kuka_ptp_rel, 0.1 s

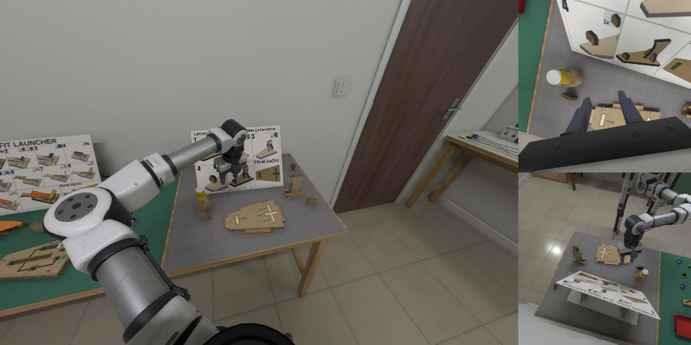R joints -51 102 84 100 94 91 99, 804 37 159, 26 16 -95, 54 -84 0, 47. Torso joints 580. Base. Camera 256 -11 585, 80 -10 -60, -13 -99 0

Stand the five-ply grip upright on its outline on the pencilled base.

PTP_REL {A1 4.43, A2 0.11, A3 0.63, A4 -3.24, A5 -1.61, A6 1.67, A7 -6.81}
